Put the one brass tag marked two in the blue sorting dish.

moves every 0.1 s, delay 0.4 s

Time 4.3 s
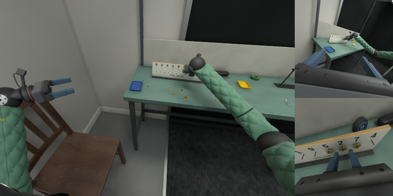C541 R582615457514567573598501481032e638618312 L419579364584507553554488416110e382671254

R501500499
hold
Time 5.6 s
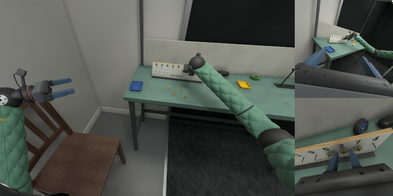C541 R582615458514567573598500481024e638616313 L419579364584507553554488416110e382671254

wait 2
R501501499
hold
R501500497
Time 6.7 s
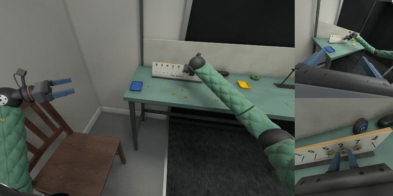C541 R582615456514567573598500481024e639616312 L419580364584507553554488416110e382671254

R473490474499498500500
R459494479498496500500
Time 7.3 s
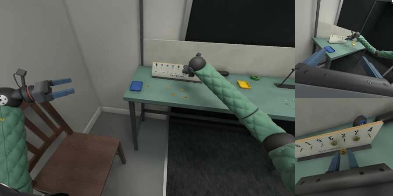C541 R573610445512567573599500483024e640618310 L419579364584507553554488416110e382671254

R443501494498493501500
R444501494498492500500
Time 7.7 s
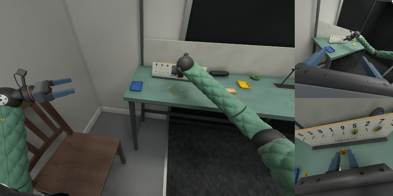C541 R551611442506570571600499493024e629618317 L419580364584507553554488416110e382671254

R443502493497493501500e467481527
R444501494498493500500e464482525
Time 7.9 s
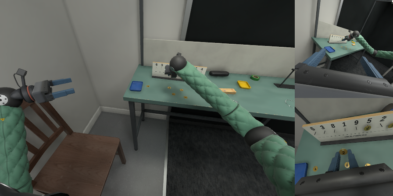C541 R539611441502571570600500498024e623618321 L419579364584507553554488416110e382671254

R445502494498492500500
R445504493497492500500
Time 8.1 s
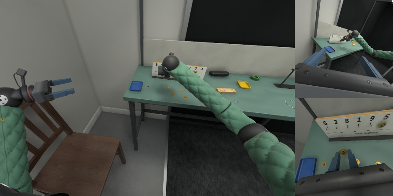C541 R528611440498573569600500503024e618617325 L419579364584507553554488416110e382671254

R450508494496493500500
R454513494495494500500
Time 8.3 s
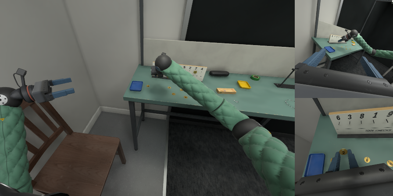C541 R516611439495574567600500508024e614612329 L419579364584507553554488416110e382670254

R462519495495497500500
R470522494495499500500
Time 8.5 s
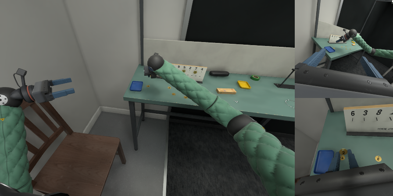C541 R505612438492575566599499513024e607612332 L419580364584507553554488416110e382671254

R481519495495500499500
R491513497
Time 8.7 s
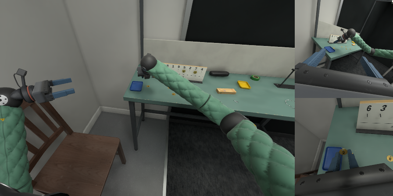C541 R494614437489577563598499518024e600612334 L419580364584507553554488416110e382671254

R497506498498500500500
hold
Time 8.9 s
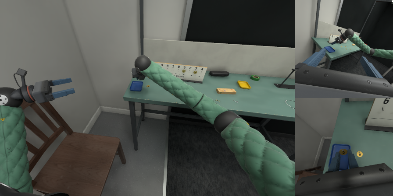C541 R486618436488580559598500520024e594613335 L419580364584507553554488416110e383671254

R501500499
hold
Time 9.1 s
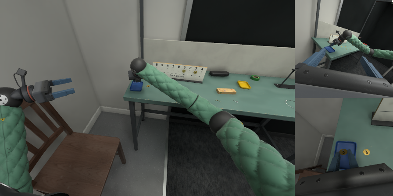C541 R483622435489582557598500520024e592613335 L419579364584507553554488416110e383671254

R502504499
R504511498498500499500
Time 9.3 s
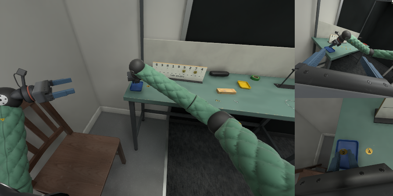C541 R483623435489582556598500520024e592613335 L419579364584507553554488416110e383671254

R505516498497500499500
R504515498497500499500
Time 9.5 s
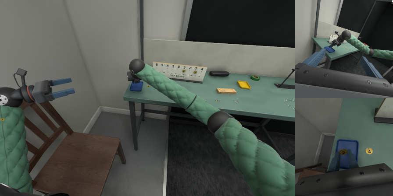C541 R483623435489582556598500520024e591613335 L419579364584507553554488416110e383671254

R503513498
R501510498499500500500
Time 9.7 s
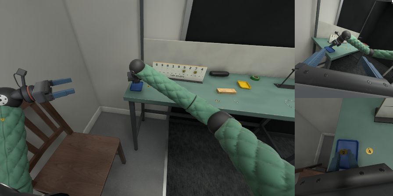C541 R483625435489583555598500520024e592614335 L419579364584507553554488416110e383671254

R501507499
hold
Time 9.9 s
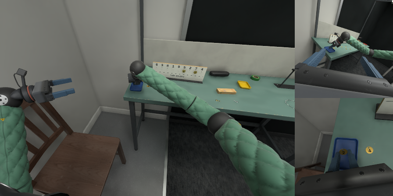C541 R484628435490584553598500520024e592615334 L419579364584507553554488416110e383671254

hold
hold
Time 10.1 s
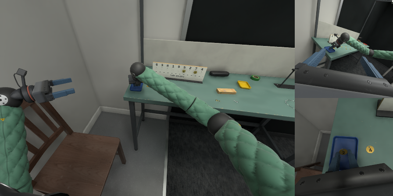C541 R484631435490585552598500520024e592616334 L419579364584507553554488416110e383671254

R501500499500500500510
R501500499500500500509
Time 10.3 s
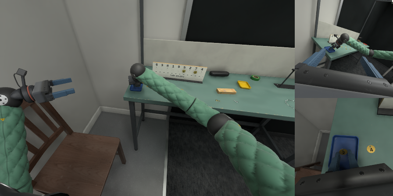C541 R484631435490585552598500520024e592616334 L419579364584507553554488416110e383671254

hold
hold
hold
